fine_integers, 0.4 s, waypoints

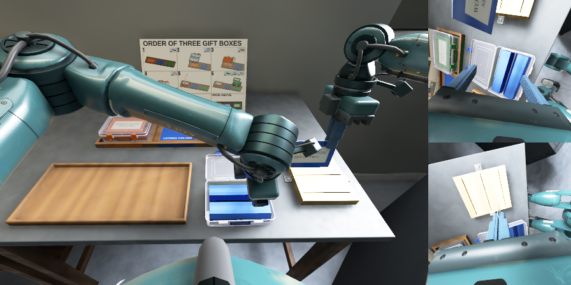R 444 -277 168, -18 -1 -98, -98 -2 18, 1. L 374 -91 122, 41 -11 -90, -91 -4 -41, 96. Base. Head 0 43. Camera 112 0 476, 73 0 -68, 0 -100 0
44391,-27714,16784,21405,-21057,-1901,61,37367,-9149,12183,-20411,20144,-5592,9601,0,0,0,-6,7498

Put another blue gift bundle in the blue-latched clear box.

49474,-17296,15529,20043,-19840,-4084,138,39093,-7751,15415,-17853,17764,-7811,9601,12,-6,0,1,7494
